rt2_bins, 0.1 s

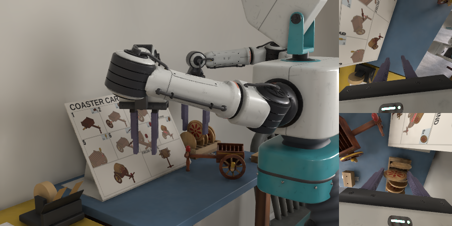R 525 -163 103, 1 0 -100, 100 0 1, 80. L 400 250 148, 0 0 -100, -86 -51 0, 40. Camera -361 1077 492, 62 -76 -21, -78 -63 -1

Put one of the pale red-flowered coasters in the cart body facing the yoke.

0 112 129 138 128 128 125 121 128 128 128 128 128 128 176
